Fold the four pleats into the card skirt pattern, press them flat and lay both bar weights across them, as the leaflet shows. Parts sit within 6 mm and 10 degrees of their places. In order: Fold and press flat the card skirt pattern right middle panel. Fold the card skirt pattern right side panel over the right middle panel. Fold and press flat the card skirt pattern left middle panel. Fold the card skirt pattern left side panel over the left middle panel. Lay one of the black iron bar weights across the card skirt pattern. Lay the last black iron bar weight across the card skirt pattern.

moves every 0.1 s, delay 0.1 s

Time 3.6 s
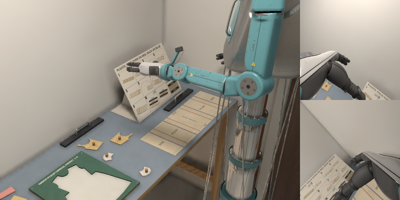C531 R589698668403523494498516599096t515488623i521606624m504606625e666624630 L492663580477532592597505523096t515512623i521394624m504394625e580639495

hold
R492498499501498500500t500506501i500494501m500494500 L497496502499500501500t500494501i500506501m500506500
R479495497502494501500t500511501i500489501m500488500 L493491506496500504500t500489501i500511501m500512500
R464492494504490502500t500511501i500488501m500488500 L489485511493500506500t500489501i500512501m500512500
R452489492506487502500t500512500i500488500m500488500 L486481514492500507500t500488500i500511500m500512500
R446487492508486502500t500512500i500489500m500488500 L484479515491501508500t500488500i500511500m500512500
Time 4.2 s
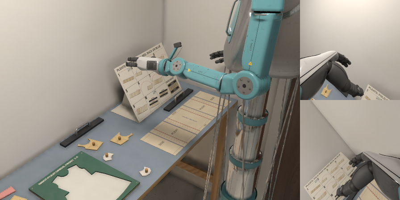C531 R576695665404521483485510598076t515501624i521591626m504592625e662626634 L488658584474537589597514522076t515499625i521409626m504408625e576639497

R445487492508486502500t500512500i500490500m500488500 L483478515490501509500t500488500i500511500m500512500
R445486491509486502500t500512500i500489500m500488500 L482478516489500509500t500488500i500511500m500512500
R446485491510487501500t500511500i500489500m500488500 L482478517489500508500t500489500i500511500m500512500
R446484491511488500500t500510500i500488500m500488500 L483480517489501508500t500490500i500512500m500512500
R446483492512489500500t500509500i500489500m500489500 L483482515489502508500t500491500i500511500m500511500
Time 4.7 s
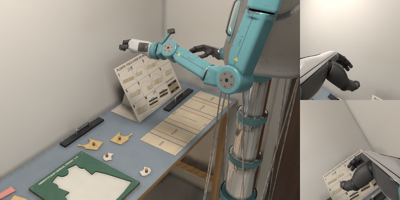C531 R547687660410524464461493592039t515519625i521573626m504573625e650632642 L479647593469550581593533516039t515481625i521427626m504427625e562637501

R446482492513491500500t500509500i500494500m500495500 L484484514489503507500t500491500i500506500m500505500e468489503
R446481491514494499500t500503500i500496500m500496500 L485485513489504507500t500497500i500504500m500503500
R446480491515495498500t500504500 L486487512490506507500t500496500
R447478492516495498500t500504499i500495499m500497499 L487489512490507507500t500496499i500505499m500503499
R449476492516495498500t500502500i500499500m500499500 L488490511490507507500t500498500i500501500m500501500
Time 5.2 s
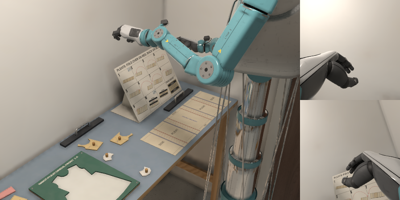C531 R518678655415535461450471582023t515527624i521565626m504565625e633636643 L471640599468560573588547501023t515473624i521435626m504434625e547630503

R450475493517495497500i500501500 L488490511490507506500i500499500
R452474494518495497500m500501500 L488491511490508506500
R454473495518495497500 L488492511491508507500
R457472496518495497500 L488493511491508507500
R461471497519495497500 L488493511490508506500
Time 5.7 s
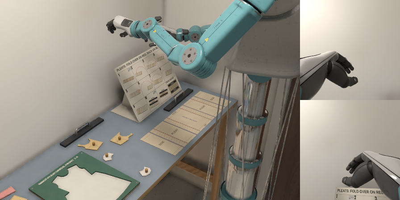C531 R494664652421551467441450563023t515528625i521566626m504566625e615637644 L465636605469569566581556480023t515472625i521434626m504434625e533621504

R464471497519496497500 L488493511490507506500
R466471498519496497500 L488493511490507506500
R468470498518496497500 L488494512491507507500
R470470499518497496500 L486495512491507508500
R472470500519497496500 L487495514492506509500
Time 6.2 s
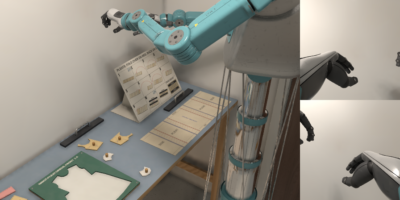C531 R476649652426565482434436539023t515528625i521566626m504566625e599633648 L458633611468576557570560460023t515472625i521434626m504434625e522610508

R473470500519497496500 L486495514493505510500
R474470501519497496500 L487496513493504511500
R475470500518497496500 L487496513494503511500
R478473500516497496500e475478517 L488497511495502509500
R482478500513497496500 L490498510495502508500
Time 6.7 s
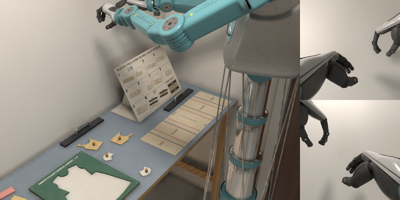C531 R463634652432573501428432513023t515528625i521566626m504566625e585623656 L450631617457575551555566448023t515472625i521434626m504434625e519605517

R489486501509498498500 L494499507
R496494501 L498499503499500502500
R500499500 L500500500500500501500
R500500499500500500500
hold
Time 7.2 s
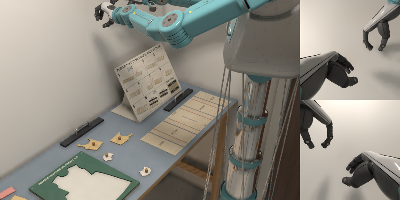C531 R460631653433574506426433506023t515528625i521566626m504566625e581620658 L449631619454574549551567446023t515472625i521434626m504434625e519604520

hold
Le504505502
Le507510504
Le509512505
Le509512506
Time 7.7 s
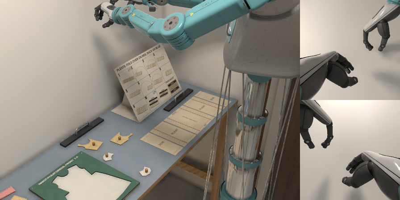C531 R460631653433574506426433506023t515528625i521566626m504566625e581620658 L448631619454574549551567446023t515472625i521434626m504434625e522607522

Le510511506
Le510511507
Le510510508
hold
hold
